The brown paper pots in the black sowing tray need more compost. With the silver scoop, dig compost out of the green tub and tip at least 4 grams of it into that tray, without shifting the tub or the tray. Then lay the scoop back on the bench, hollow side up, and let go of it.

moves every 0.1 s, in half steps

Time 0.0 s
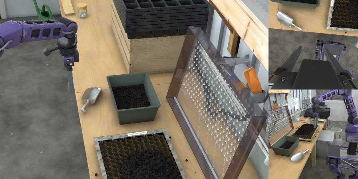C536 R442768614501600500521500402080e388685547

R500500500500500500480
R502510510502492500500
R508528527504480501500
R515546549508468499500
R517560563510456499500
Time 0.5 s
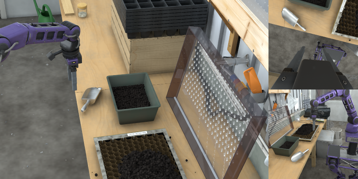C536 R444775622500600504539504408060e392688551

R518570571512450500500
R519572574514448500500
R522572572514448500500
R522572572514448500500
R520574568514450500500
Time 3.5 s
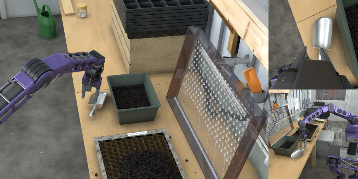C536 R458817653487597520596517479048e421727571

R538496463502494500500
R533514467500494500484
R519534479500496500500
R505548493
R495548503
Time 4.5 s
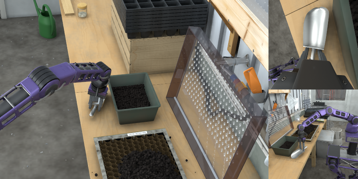C536 R463829650486597520597517483032e425735570

R500500500
hold
R500500500500500500468
hold
hold
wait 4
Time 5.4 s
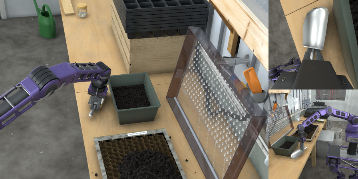C536 R463829650486597520597517483017e425735570

hold
R498496502500502502500
R479474505501510506500
R456446512502522510500
R441418517501536518500
R432408524502546527500
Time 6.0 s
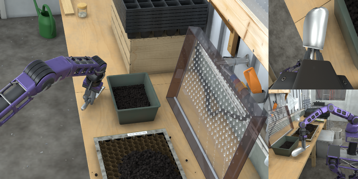C536 R457821652483596523593523471017e422726568

R433406530504550531500
R440410536504552531500
R456424536504554531500
R475436533504554529500
R496452530504552529500
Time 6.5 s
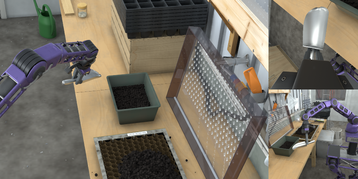C536 R441796662472588539553548431017e416714565

R512462528506552529500
R526468528506554529500
R534470529504554529500
R540472530504554529500
R546470529504554529500
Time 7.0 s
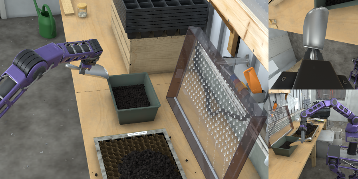C536 R446788669473579555504558419017e417714563

R556466529504554529500
R562468529506552529500
R569470526506552529500
R576472521504554529500
R580474520504552527500
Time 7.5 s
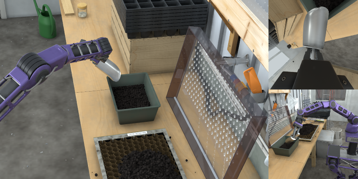C536 R465779677486569570443553437017e419719565

R581476516504550525500
R568482508503540521500
R550486505502530514500
R528492502501516508500
R508498501
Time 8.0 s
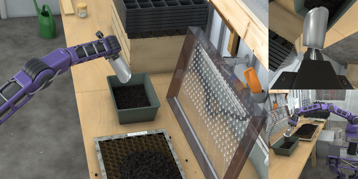C536 R481774679498567575418542460017e421726569

hold
hold
R508526489511498508500
R516552476520496517500
R523568469521494519500
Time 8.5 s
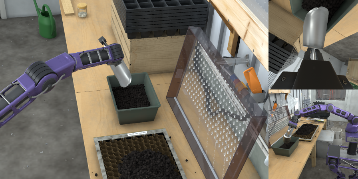C536 R483780677493560579416539463017e426729565

R518568474520494517500
R513566482509498507500
R507556491498500498500
R505546495489502490500
R509544493484504487500
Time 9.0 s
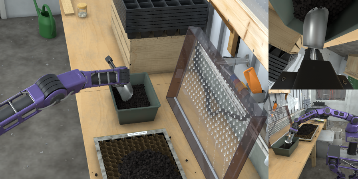C536 R486796673489556582415538463017e432737562

R509538493482506485500
R511536492480506485500
R516532488478506483500
R516530490478508483500
R516532490475508480500
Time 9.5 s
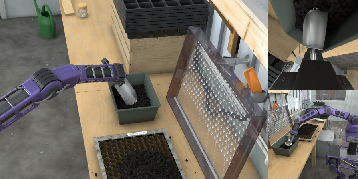C536 R489803672501568573419544460017e427734567

R515532492473508478500
R517526492473510478500
R515518494473508478500
R512504498475508478500
R510490499477508478500
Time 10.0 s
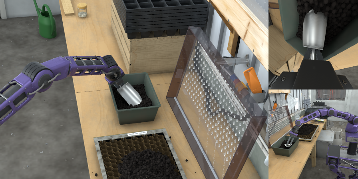C536 R493810670522582552426549454017e418735577

R508478501479506479500
R506468503481504481500
R504450503486504486500
R502434502494504489500
R502430500498502490500
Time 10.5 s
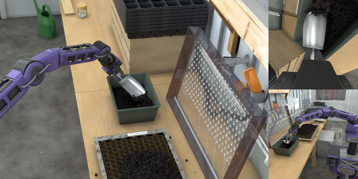C536 R494798670538584539432553450017e410733583

R502438500497502491500
R500464500
R500488500498500498500
hold
hold
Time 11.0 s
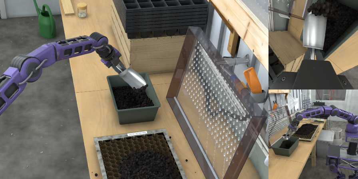C536 R494790670541583537434555450017e408730583

hold
hold
hold
hold
hold
hold
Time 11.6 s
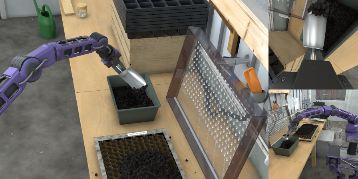C536 R494790670541583537434555450017e408730583

hold
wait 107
R492508473490496502500
R484516443477492507500
R479516424475490506500
R479516412477488505500
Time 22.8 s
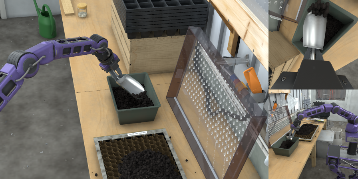C536 R491793657536589527435545438017e406724581

R475510399482488501500
R474510391484490500500
R472508389486488500500
R474506391490488501500
R477500394503490507500
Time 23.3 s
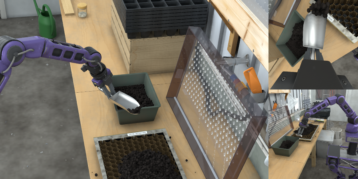C536 R484796628533592521443537427017e399703569

R480494400516494516500
R489488411529496524500
R495484424540498530500
R504478430546500533500
R509476437548500533500
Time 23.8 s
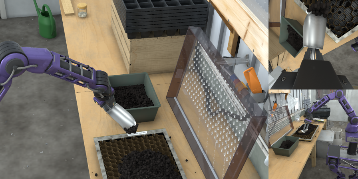C536 R482792605510585551434544439017e408692539

R516474446552500534500
R523470451554500534500
R531468454554500534500e567548433
R535472457553500536500
R537474453553502536500
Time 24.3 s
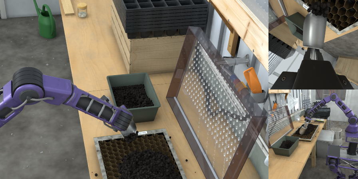C536 R489785592487550585419544461017e425702518

R538474447554502534500
R538480445554500534500
R541484443551500536500
R541480443551500536500
R541472443552502534500
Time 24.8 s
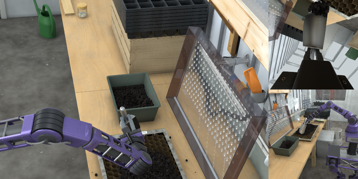C536 R499779576478498598406529480017e441727502

R538472445552502534500
R536472447550500532500
R529480458541500526500
R519488470530500519500
R510494487515502510500
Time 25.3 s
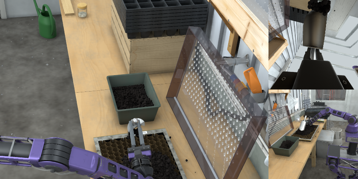C536 R507774565484459590401511487017e447749493

hold
R500498500500500500500
hold
hold
hold
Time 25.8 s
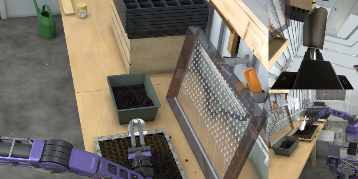C536 R507774565484458590401511488017e447750493

R500500500502500500500
hold
hold
hold
hold
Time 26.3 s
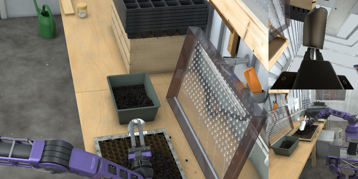C536 R507774565484458589401511488017e447750493

hold
hold
hold
hold
hold
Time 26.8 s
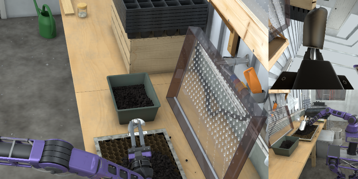C536 R507774565484458589401511488017e447750493

hold
hold
hold
hold
hold
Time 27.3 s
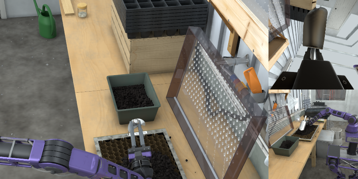C536 R507774565484458589401511488017e447750493

hold
hold
hold
hold
hold
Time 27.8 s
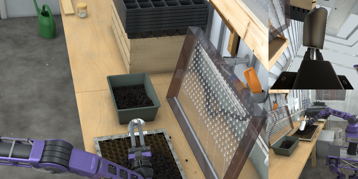C536 R507774565484458589401511488017e447750493

hold
hold
hold
hold
hold
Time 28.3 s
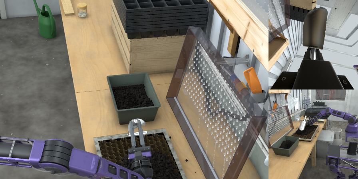C536 R507774565484458589401511488017e447750493

hold
hold
hold
hold
hold
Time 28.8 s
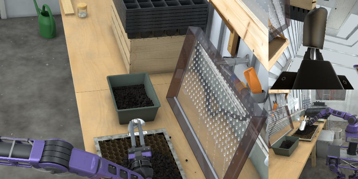C536 R507774565484458589401511488017e447750493

hold
hold
hold
hold
hold
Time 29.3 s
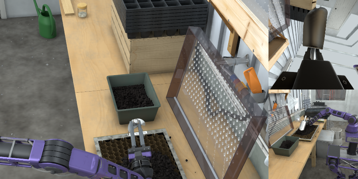C536 R507774565484458589401511488017e447750493

hold
hold
hold
hold
hold
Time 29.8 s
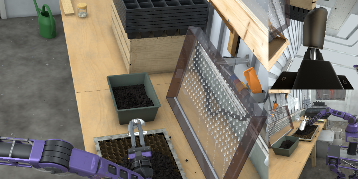C536 R507774565484458589401511488017e447750493

hold
hold
hold
hold
hold
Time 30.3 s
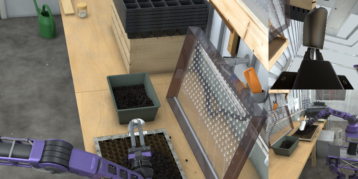C536 R507774565484458589401511488017e447750493

hold
hold
hold
hold
hold
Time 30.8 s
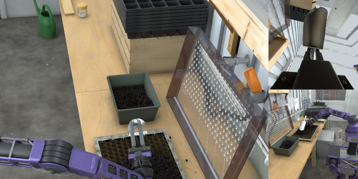C536 R507774565484458589401511488017e447750493

hold
hold
hold
hold
hold
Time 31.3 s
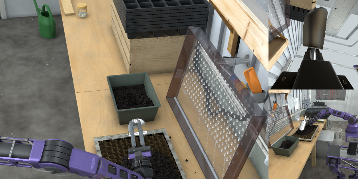C536 R507774565484458589401511488017e447750493

hold
hold
hold
hold
hold
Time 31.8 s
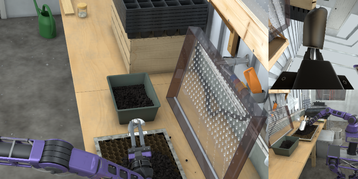C536 R507774565484458589401511488017e447750493

hold
hold
R480498523500494486500
R460496549498486471500
R443494568498478459500
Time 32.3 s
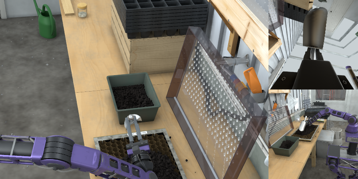C536 R501773572472462588405525481017e448750497

R432496575499474449500e509502548
R429500581500474445500
R432504579500474445500
R431508581498472445500
R432514577498472445500
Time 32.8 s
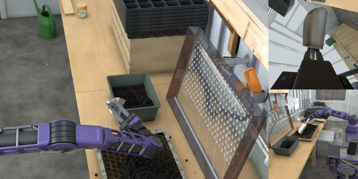C536 R482775594436487576438567459017e449747513

R435518573500474445500
R441520572500474445500
R445524573498474445500
R447528573498474445500
R449530569498474445500
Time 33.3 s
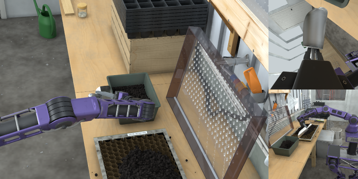C536 R467781614422526557491586449017e445739532

R453532570498474445500
R459532571500472445500
R463532569500472445500
R468534568498474445500
R472534569498474443500
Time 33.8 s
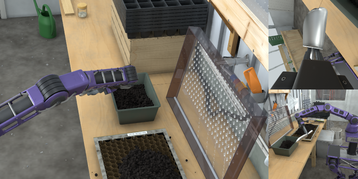C536 R456791633434566536548574453017e436731551

R478546569500474443500
R486560565500474445500
R495584562500474445500
R501602559500476445500
R507598548499478451500
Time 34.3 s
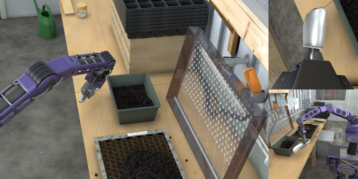C536 R454812650468592523588538471017e424729567

R511584536500482462500
R513564520500488474500
R513548506500494484500
R514538498502496488500
R515536496499496490500
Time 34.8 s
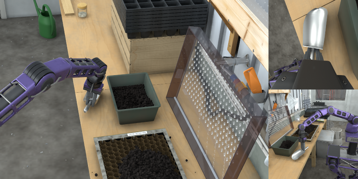C536 R458827654485597521596519480017e421733573

R509522497
hold
R500500500500500500500
hold
R500498500
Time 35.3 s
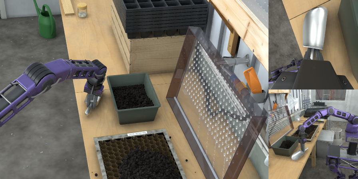C536 R459829654486597520596518480017e421734574

hold
hold
hold
hold
hold
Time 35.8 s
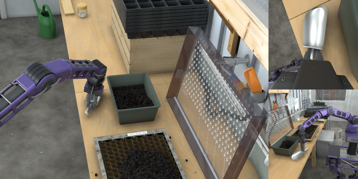C536 R459829654486597520596518480017e421734574

hold
R500500500
hold
hold
hold
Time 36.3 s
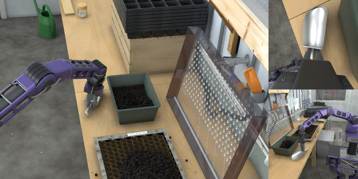C536 R459829654486597520596518480017e421734574

hold
hold
hold
hold
hold
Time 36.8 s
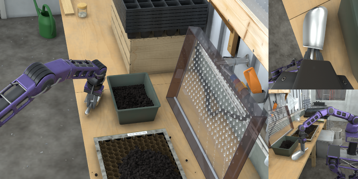C536 R459829654486597520596518480017e421734574

hold
hold
hold
hold
hold
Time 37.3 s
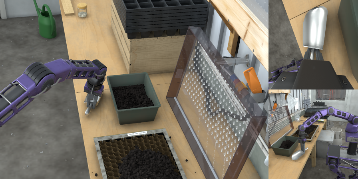C536 R459829654486597520596518480017e421734574

hold
hold
hold
hold
hold
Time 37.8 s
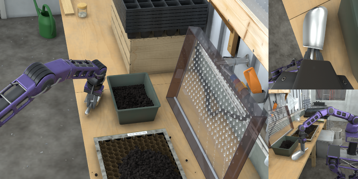C536 R459829654486597520596518480017e421734574

hold
hold
hold
hold
hold
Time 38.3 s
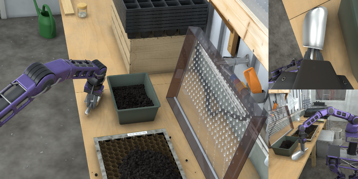C536 R459829654486597520596518480017e421734574

hold
hold
hold
hold
hold
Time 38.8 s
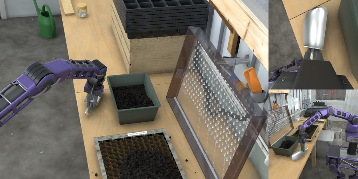C536 R459829654486597520596518480017e421734574

hold
hold
hold
hold
hold
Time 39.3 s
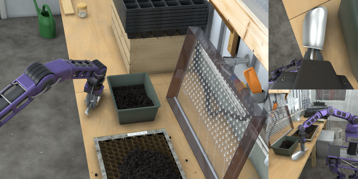C536 R459829654486597520596518480017e421734574

hold
hold
hold
hold
hold
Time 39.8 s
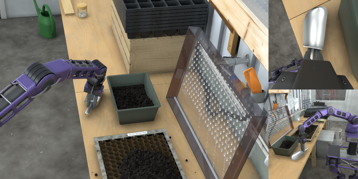C536 R459829654486597520596518480017e421734574

hold
hold
hold
hold
hold
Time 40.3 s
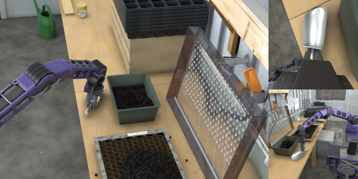C536 R459829654486597520596518480017e421734574

hold
hold
hold
hold
hold
